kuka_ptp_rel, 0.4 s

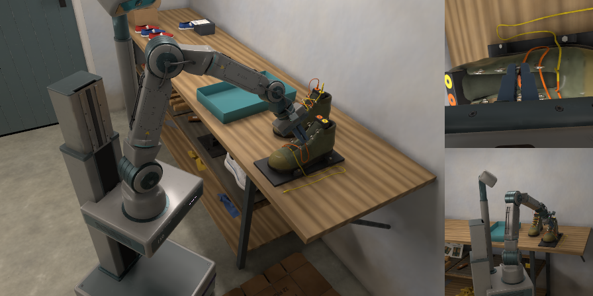R joints -69 12 -25 108 -17 27 98, 478 376 137, 55 25 -79, -46 -70 -54, 5. Torso joints 375. Base. Camera 645 -578 820, -35 70 -62, 88 48 4

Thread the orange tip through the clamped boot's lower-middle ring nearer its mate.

PTP_REL {A1 -0.82, A2 0.42, A3 -0.08, A4 -0.08, A5 -0.70, A6 -0.04, A7 1.39}
GRIP(0.0)
